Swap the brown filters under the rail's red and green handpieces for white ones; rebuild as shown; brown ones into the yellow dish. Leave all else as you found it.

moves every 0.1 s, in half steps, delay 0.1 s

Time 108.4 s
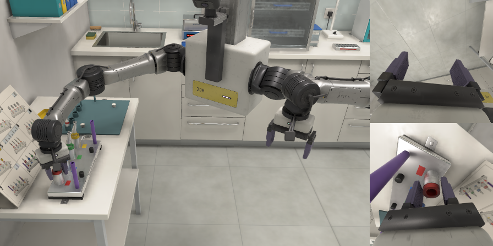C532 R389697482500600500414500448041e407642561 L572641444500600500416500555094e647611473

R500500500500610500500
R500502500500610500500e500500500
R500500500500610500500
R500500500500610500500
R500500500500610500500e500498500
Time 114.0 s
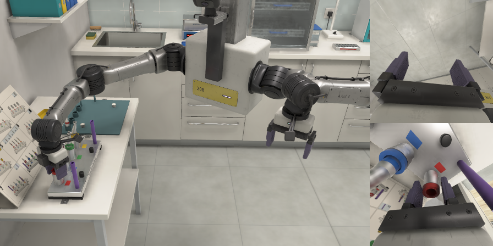C532 R388697481500600500577500436041e407642560 L572641444500600500416500555094e647611473

R502500501500610500500
R500498500500610500500
R498500499500612500500
R500500500500610500500e500500497
R500500500500610500500
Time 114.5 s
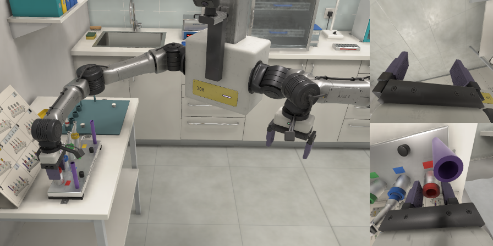C532 R388697481500600500487500401041e407642561 L572641444500600500416500555094e647611473

R500500500500610500500
R500502500500610500500e500498500
R500500500500610500500
R500498500500610500500
R500500500500610500500e500498500
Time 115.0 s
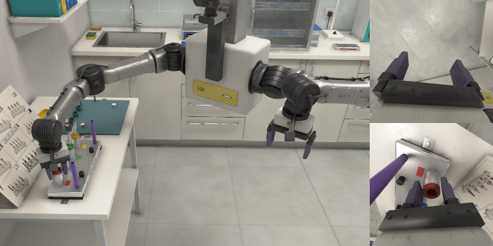C532 R389697481500600500410500457041e407642561 L572641444500600500416500555094e647611473

R500500500500610500500
R500500500500610500500
R500500500500610500500
R500500500500610500500e500498503
R500500500498610499500
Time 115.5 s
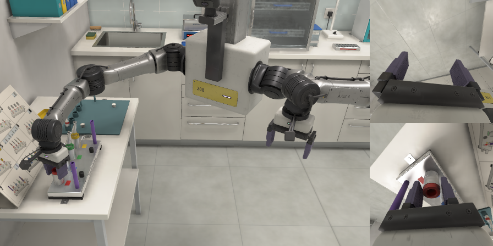C532 R388697482499600500415499552041e407642561 L572641444500600500416500555094e647611473

R500500500498610499500
R500500500500610500500e501498498
R500500500500610500500
R500500500500610500500
R502502501500604500500e499502502
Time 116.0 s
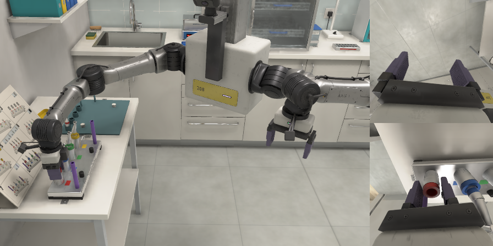C532 R389697481500600500498500600041e407642561 L572641444500600500416500555094e647610473

R500498500500566500500
R500498500500526500500
hold
R500500500500500500460
hold
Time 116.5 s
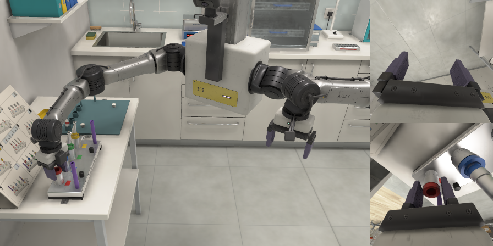C532 R389697482500600500546500589041e407642561 L572641444500600500416500555094e647611473

hold
hold
hold
hold
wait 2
R500500500500454500500
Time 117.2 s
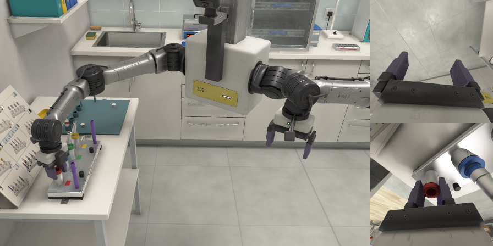C532 R389697482500600500546500589034e407642561 L572641444500600500416500555094e647611473

R500500500500410500500e500498500
R500500500500390500500
R500500500500388500500
R500500500500388500500e500496497
R500498500500388500500
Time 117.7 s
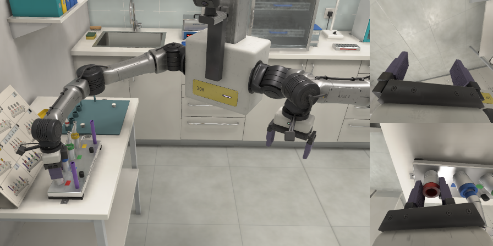C532 R389697482500600500466500594034e407642561 L572641444500600500416500555094e647611473

R500498500500388500500
R500498500500388500500
R500498500500388500500
R501498498500388500500e500494497
R501498498500388500500
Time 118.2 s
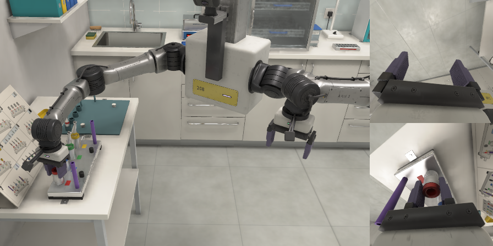C532 R388697482500600500402500521034e407642561 L572641444500600500416500555094e647610473

R501496498500388500500
R500496500500388500500
R500496500500388500500e500496500
R501496498500388500500
R501496498500388500500
